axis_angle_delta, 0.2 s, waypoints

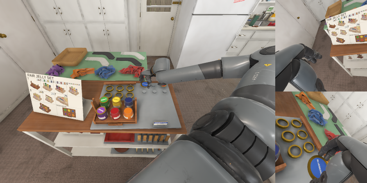R 533 -401 207, 2 -1 -100, 100 -3 2, 58, tips 17 10 124, 27 84 125, 6 84 125, -13 41 61. L 416 421 445, 0 0 -100, -100 0 0, 96, tips 17 13 122, 29 -106 123, 6 -107 125, -18 -107 121. Base. Head -35 46. Camera 116 -46 692, 57 -40 -72, -57 -82 0

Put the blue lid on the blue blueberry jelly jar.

right position: 0.6 5.4 0.0; rotation: 0.12 -0.08 -0.99 3.5; gripper: 4.3; thumb: 0.0 0.4 0.0; index: 0.0 -0.2 0.0; middle: 0.0 -0.2 0.0; ring: 0.0 0.0 0.0
left position: 0.0 0.0 0.0
base: 0.0 0.0 0.0
head: 0.1 0.0
